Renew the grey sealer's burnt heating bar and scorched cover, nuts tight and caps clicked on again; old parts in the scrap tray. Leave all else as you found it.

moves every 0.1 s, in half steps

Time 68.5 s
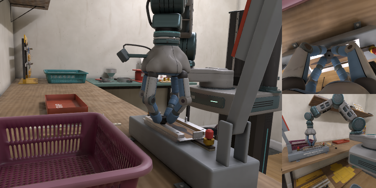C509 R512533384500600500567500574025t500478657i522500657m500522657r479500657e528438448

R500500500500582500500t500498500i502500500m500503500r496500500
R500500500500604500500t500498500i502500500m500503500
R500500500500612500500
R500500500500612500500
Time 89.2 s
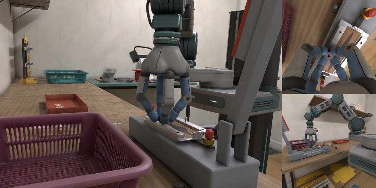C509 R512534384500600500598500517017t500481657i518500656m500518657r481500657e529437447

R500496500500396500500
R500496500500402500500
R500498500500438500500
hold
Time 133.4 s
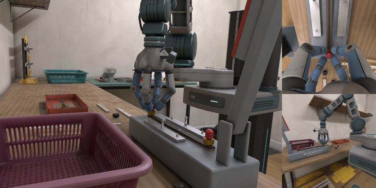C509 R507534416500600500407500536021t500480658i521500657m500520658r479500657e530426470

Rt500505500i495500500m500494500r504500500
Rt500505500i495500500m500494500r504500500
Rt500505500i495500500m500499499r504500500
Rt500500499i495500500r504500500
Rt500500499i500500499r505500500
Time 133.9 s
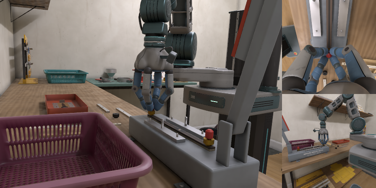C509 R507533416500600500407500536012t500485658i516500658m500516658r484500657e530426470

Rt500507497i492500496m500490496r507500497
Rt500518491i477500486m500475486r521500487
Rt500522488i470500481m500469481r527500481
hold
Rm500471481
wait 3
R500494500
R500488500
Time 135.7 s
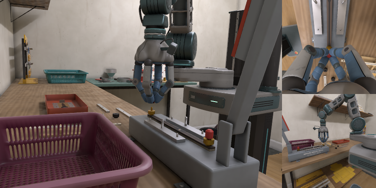C509 R507528416500600500407500536008t500487657i514500657m500514657r486500657e531425473

R501492518500480500500t500518490i474500483m501473483r524500484
R500486541500458500500t500515492i477500486m501476486r521500487
R501488567500436500500i478500486m501477486r520500487
R502498586500420500500i477500486m501476486r521500487
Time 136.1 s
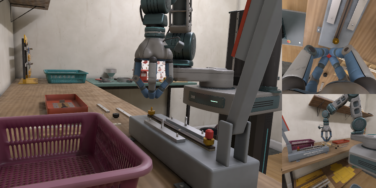C509 R508526427500600500400500500008t500487657i514500657m500514658r486500657e533423481

R502510594500410500500t500516491i476500485m501475485r522500486
R502522594500406498500m501475485
R503548578502406498500t500515492i477500486m501476486r521500487
R501572557502406500500m501477486
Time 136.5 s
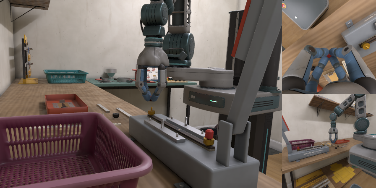C509 R508534445500600500423500436008t500487657i514500657m500514658r486500657e534422494

R500586533500408500500i478500486m501477486r520500487e470516476
R501584515500418500500i478500487m501477487r520500488e465522459
R501568504500448500500t500514493m501478487e472522454
R500548498500476500500m501478487e482518468
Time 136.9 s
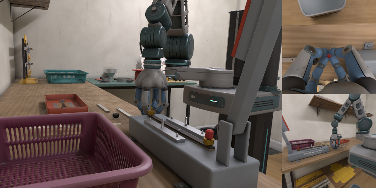C509 R508550448500600500462500407008t500486657i514500657m500514658r486500657e528426486

R500530500e489516484
R500518502i479500487m501478487r519500488
R500510500t500510496i485500492m501484492r513500493
R500504498m501484492
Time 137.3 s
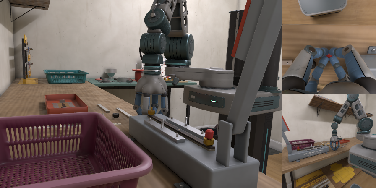C509 R508554448500600500464500407009t500486658i514500657m500514658r486500657e526428483

Rt500510495m501484492
Rm501484491r514500492
Rt500508496i488500494m501488494r510500494
Rt500503499i496500498m500496498r504500498
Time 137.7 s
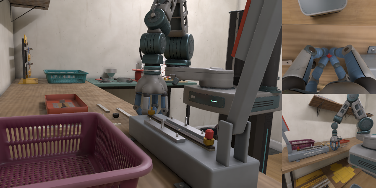C509 R508554448500600500464500407009t500486658i514500657m500515658r485500657e526428483

Rt500499500i501500500m500501500r499500500
Rt500497500i503500500m500503500r497500500
Rt500495500i505500500m500505500r495500500
Rt500488499i511500499m500510499r489500500
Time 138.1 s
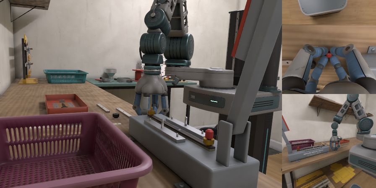C509 R508554448500600500464500407015t500483658i517500658m500517658r483500657e526428483

Rt500489499i508500499r493500500
Rt500494500i505500500m500505500
R500498500t500499500i501500500m500501500
R500484500500498500500t500502500
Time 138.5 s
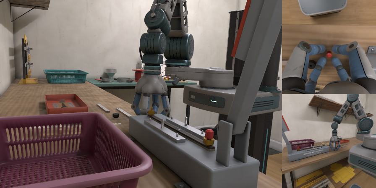C509 R508554448500600500464500407032t500474658i525500657m500525658r476500657e526428483

R500466500500496500500
R500446500498484500500
R500430498498470500500
R503416486498460500500
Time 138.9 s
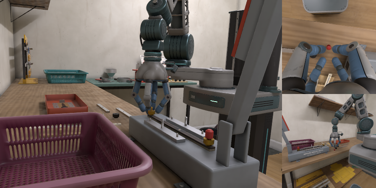C509 R508541448500600499479499402030t500475657i525500657m500525658r476500657e530425492

R508412467500452500500
R516426440500450500500
R520448416498450500500
R523474403498450500500
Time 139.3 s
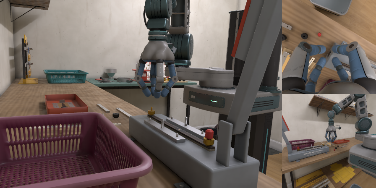C509 R512527434501600497516497401030t500475657i525500657m500525658r476500657e533423494

R526492397498450500500
R526498395498450500500
R526500395496450501500
R526500397496450501500
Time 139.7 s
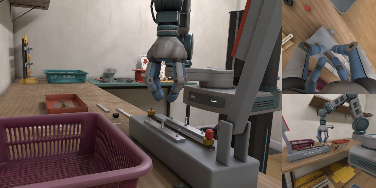C509 R517526411502600497551496414030t500475657i525500657m500525658r476500657e532426477

R526500397496450501500
R524500397496450501500
R526498397496450501500
R526498397495452503500e507532424
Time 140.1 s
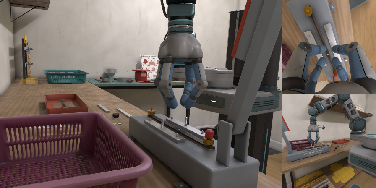C509 R523526388503600496579495440030t500475657i525500657m500525658r476500657e532431459

R525500401495454503500e506538426
R523502413496460501500e507532430
R523502425496468501500e509526441
R522502437496482501500
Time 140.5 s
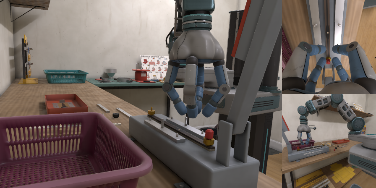C509 R528526370503600494593495464030t500475657i525500657m500525658r476500657e534438443

R520504447
R517504454
R516504460
R510502480
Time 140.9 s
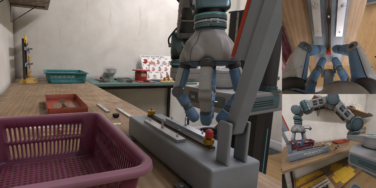C509 R531527361503600494593495464030t500475657i525500657m500525658r476500657e536442435

hold
hold
R500498500
hold
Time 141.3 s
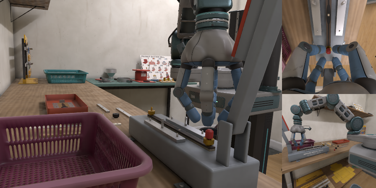C509 R532527361503600493593495464030t500475657i525500657m500525658r476500657e536442434

R501506496
R502514492
R502520490
R501520494
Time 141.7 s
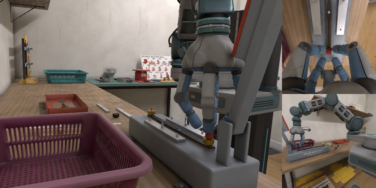C509 R532530359503600494593495464030t500475657i525500657m500525658r476500657e536444432

R498518498
R498518500
R500514502
hold
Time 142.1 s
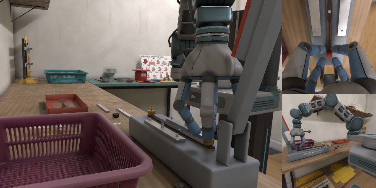C509 R532534359503600493593495464030t500475657i525500657m500525658r476500657e536445431

hold
hold
Rt500505500i496500500m500495500r504500500
hold
Rt500505500i496500500m500495500
